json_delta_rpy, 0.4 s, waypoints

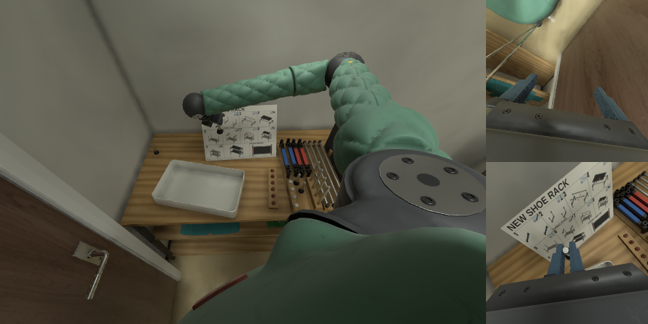R 732 -393 1112, 29 -57 -77, -89 -45 1, 11. L 155 298 697, 49 -6 -87, 21 98 5, 110. Base. Head -38 50. Camera 116 -49 1653, 50 -40 -77, -62 -79 0

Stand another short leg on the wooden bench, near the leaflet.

{"right": {"position": {"x": 137.1, "y": 48.2, "z": 48.9}, "rotation": {"roll": 0.1, "pitch": -0.2, "yaw": 0.9}, "grip": 0.00}, "left": {"position": {"x": 0.0, "y": 0.1, "z": -0.1}}, "head": {"pan": 0.1, "tilt": 0.0}}
